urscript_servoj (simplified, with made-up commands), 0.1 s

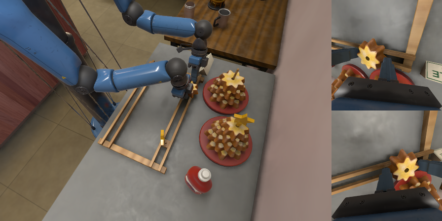R joints -21 9 91 8 -87 30, 500 -21 62, 15 21 -97, 13 96 23, 0. L joints -6 13 84 22 -92 -6, 522 86 61, 3 -37 -93, 25 90 -36, 0. Torso joints 828. Base. Camera 554 -456 712, -16 45 -88, 96 28 -3
right: servoj([-0.3651, 0.1588, 1.5815, 0.1441, -1.5195, 0.5205])
right: rq_move(255)
left: servoj([-0.1054, 0.2278, 1.4597, 0.3788, -1.6114, -0.1108])
left: rq_move(255)
set_torso([0.828])
set_base([0.000, 0.000, 0.0000])

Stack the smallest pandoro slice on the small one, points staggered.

right: servoj([-0.3681, 0.1622, 1.6182, 0.1496, -1.5528, 0.5289])
left: servoj([-0.1094, 0.2276, 1.5004, 0.3875, -1.6486, -0.0933])
